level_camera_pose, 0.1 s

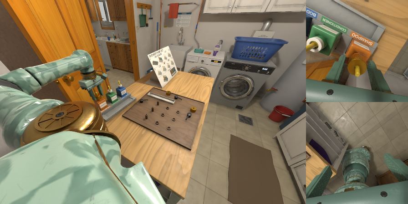R 354 229 23, 0 100 0, 57 0 -82, 110. L -333 360 499, -1 100 0, -36 -1 -93, 47. Base. Head 55 39. Camera 490, 0 63 78, 100 0 0
R589557256500600500557500418110 L417590375499600500464499407047 B500500500 E500500

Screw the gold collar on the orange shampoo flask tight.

L417590375499600500511500401047
